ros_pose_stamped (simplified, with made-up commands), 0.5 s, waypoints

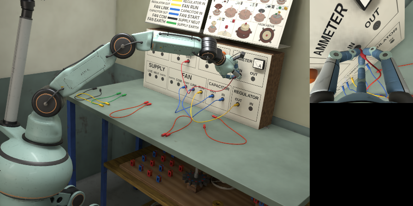R 687 -409 232, 83 -9 -54, -55 -17 -82, 7, tips 0 -11 144, 11 6 145, -10 6 145. Base. Camera -693 -1259 630, 67 66 -34, 72 -69 7
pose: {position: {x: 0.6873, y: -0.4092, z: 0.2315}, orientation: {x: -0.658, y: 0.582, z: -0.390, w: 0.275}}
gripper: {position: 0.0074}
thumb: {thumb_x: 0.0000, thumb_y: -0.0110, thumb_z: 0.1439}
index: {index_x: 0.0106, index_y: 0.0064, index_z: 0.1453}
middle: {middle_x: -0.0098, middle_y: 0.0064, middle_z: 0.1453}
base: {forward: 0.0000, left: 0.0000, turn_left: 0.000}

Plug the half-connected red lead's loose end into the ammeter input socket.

pose: {position: {x: 0.6888, y: -0.4097, z: 0.2308}, orientation: {x: -0.658, y: 0.582, z: -0.390, w: 0.275}}
gripper: {position: 0.0000}
thumb: {thumb_x: 0.0000, thumb_y: -0.0099, thumb_z: 0.1439}
index: {index_x: -0.0089, index_y: 0.0015, index_z: 0.1338}
middle: {middle_x: 0.0091, middle_y: 0.0023, middle_z: 0.1343}
base: {forward: -0.0002, left: -0.0001, turn_left: 0.000}
